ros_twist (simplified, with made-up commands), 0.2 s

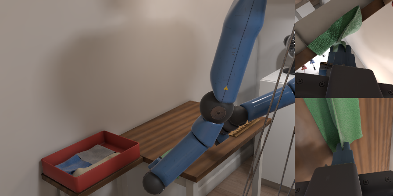R 399 -12 30, 71 10 -70, 70 0 71, 2. L 396 205 26, 48 -84 -26, 68 17 71, 2. Base. Camera -380 1066 702, 67 -67 -33, -72 -70 -5

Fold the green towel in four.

right_twist: {linear: {x: -0.017, y: 0.001, z: -0.021}, angular: {x: 0.01, y: -0.04, z: 0.01}}
right_gripper: {position: 0.000}
left_twist: {linear: {x: -0.019, y: -0.001, z: -0.020}, angular: {x: 0.05, y: -0.03, z: 0.02}}
left_gripper: {position: 0.000}
cmd_vel: {linear: {x: 0.000, y: 0.000}, angular: {z: 0.00}}
